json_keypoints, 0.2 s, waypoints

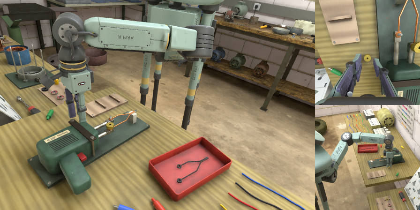R 746 -121 951, 0 0 -100, 51 86 0, 31. Camera 1180 226 1336, -82 -21 -53, -31 95 11
{"arm": {"points": [745.7, -121.6, 1070.7, 732.9, -143.1, 950.6, 759.0, -99.2, 950.8]}}

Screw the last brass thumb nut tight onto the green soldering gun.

{"arm": {"points": [746.0, -120.5, 1064.6, 735.9, -143.5, 944.5, 756.0, -96.5, 944.7]}}
